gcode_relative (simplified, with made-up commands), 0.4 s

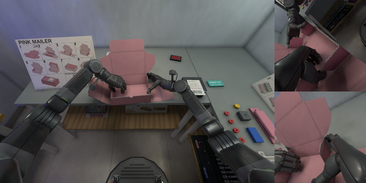R 569 -51 834, -5 92 -38, 99 0 -14, 96, tips 17 -37 106, 21 130 106, 4 131 108, -13 131 104, -31 125 83. L 538 122 799, 15 4 -99, 9 99 5, 30, tips 15 -28 123, 20 -75 125, 4 -71 125, -12 -73 122, -27 -75 109. Base. Head 0 50. Camera 85 -1 1378, 61 0 -79, 0 -100 0

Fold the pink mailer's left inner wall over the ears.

T1 G91 G1 X-0.3 Y-0.1 Z-0.4
T1 M100 (thumb) -1.2 1.0 -0.1
T2 G91 G1 X-3.5 Y-2.0 Z21.1 A0.0 B0.0 C0.0 S34.0
T2 M100 (thumb) 0.0 2.7 0.0
T2 M100 (index) 0.0 -1.9 0.1
T2 M100 (middle) 0.0 -1.1 0.0
